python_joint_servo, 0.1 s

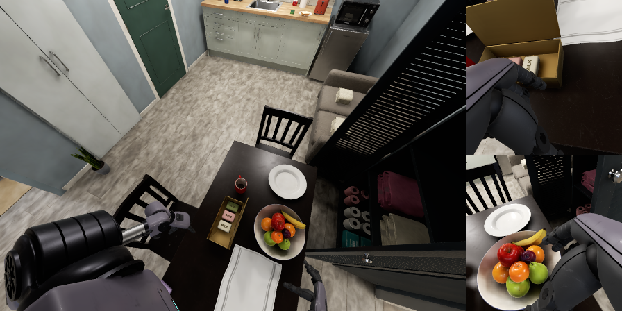R joints -29 5 126 29 -58 29, 332 -181 308, 5 66 -75, 96 -25 -16, 96, tips 15 -12 123, 26 105 124, 5 106 125, -16 106 122, -40 102 103. L joints -50 26 115 44 -49 -35, 93 306 174, -32 -3 -95, -77 59 24, 72, tips 15 12 123, 26 -105 125, 5 -43 75, -11 -40 66, -27 -38 59. Torso joints 721. Base. Camera 209 48 1070, 38 37 -85, 70 -71 0
right.servo_j([-0.498, 0.080, 2.200, 0.500, -1.006, 0.500])
right.gripper.move(0.096)
right.move_thumb(0.015, -0.012, 0.123)
right.move_index(0.026, 0.105, 0.124)
right.move_middle(0.005, 0.106, 0.125)
right.move_ring(-0.016, 0.106, 0.122)
right.move_little(-0.040, 0.102, 0.103)
left.servo_j([-0.865, 0.449, 2.002, 0.775, -0.857, -0.612])
left.gripper.move(0.072)
left.move_thumb(0.015, 0.012, 0.123)
left.move_index(0.026, -0.105, 0.125)
left.move_middle(0.005, -0.043, 0.075)
left.move_ring(-0.011, -0.040, 0.066)
left.move_little(-0.027, -0.038, 0.059)
torso.move(0.721)
base.move(0.000, 0.000, 0.000)

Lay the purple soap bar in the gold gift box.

right.servo_j([-0.498, 0.082, 2.200, 0.501, -1.005, 0.501])
left.servo_j([-0.887, 0.373, 1.928, 0.861, -0.895, -0.892])
left.gripper.move(0.071)
left.move_index(0.026, -0.104, 0.124)
left.move_little(-0.027, -0.038, 0.060)
